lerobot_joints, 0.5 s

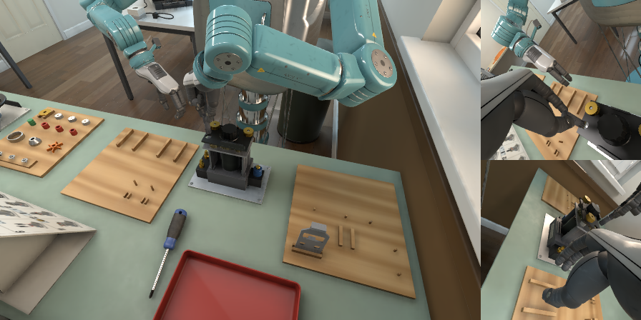R joints 58 46 -71 118 72 -58 -16, 372 -84 143, 0 0 -100, 16 99 0, 43, tips 14 18 124, 21 75 125, 4 75 125. L joints 63 30 -49 95 92 -90 -51, 439 93 235, 0 0 -100, 29 96 -1, 1, tips 15 -37 124, 16 -61 125, 6 -44 66. Torso joints 349. Base. Camera 785 376 567, -59 -33 -74, -49 87 1
{"right_j1.pos": 57.7, "right_j2.pos": 45.6, "right_j3.pos": -71.3, "right_j4.pos": 118.5, "right_j5.pos": 72.5, "right_j6.pos": -57.9, "right_j7.pos": -15.7, "right_grip.pos": 44, "right_thumb_x.pos": 14.4, "right_thumb_y.pos": 17.8, "right_thumb_z.pos": 124.1, "right_index_x.pos": 20.7, "right_index_y.pos": 75.3, "right_index_z.pos": 125.0, "right_middle_x.pos": 4.4, "right_middle_y.pos": 75.4, "right_middle_z.pos": 125.1, "left_j1.pos": 62.6, "left_j2.pos": 29.7, "left_j3.pos": -49.4, "left_j4.pos": 94.8, "left_j5.pos": 92.4, "left_j6.pos": -90.3, "left_j7.pos": -51.5, "left_grip.pos": 1, "left_thumb_x.pos": 15.5, "left_thumb_y.pos": -36.6, "left_thumb_z.pos": 124.4, "left_index_x.pos": 15.9, "left_index_y.pos": -60.6, "left_index_z.pos": 125.4, "left_middle_x.pos": 6.2, "left_middle_y.pos": -43.9, "left_middle_z.pos": 66.3, "t1.pos": 348.7, "forward.pos": 0.0, "left.pos": 0.0, "turn_left.pos": 0.0}

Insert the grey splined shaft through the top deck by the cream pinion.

{"right_j1.pos": 57.7, "right_j2.pos": 45.6, "right_j3.pos": -71.3, "right_j4.pos": 118.5, "right_j5.pos": 72.5, "right_j6.pos": -57.9, "right_j7.pos": -15.7, "right_grip.pos": 44, "right_thumb_x.pos": 14.6, "right_thumb_y.pos": 17.9, "right_thumb_z.pos": 124.1, "right_index_x.pos": 20.7, "right_index_y.pos": 75.3, "right_index_z.pos": 125.0, "right_middle_x.pos": 4.4, "right_middle_y.pos": 75.3, "right_middle_z.pos": 125.2, "left_j1.pos": 58.7, "left_j2.pos": 30.9, "left_j3.pos": -47.5, "left_j4.pos": 93.1, "left_j5.pos": 94.5, "left_j6.pos": -87.5, "left_j7.pos": -56.6, "left_grip.pos": 0, "left_thumb_x.pos": 15.3, "left_thumb_y.pos": -41.9, "left_thumb_z.pos": 122.6, "left_index_x.pos": 16.5, "left_index_y.pos": -56.0, "left_index_z.pos": 124.2, "left_middle_x.pos": 6.1, "left_middle_y.pos": -43.8, "left_middle_z.pos": 66.9, "t1.pos": 348.7, "forward.pos": 0.0, "left.pos": 0.0, "turn_left.pos": 0.0}
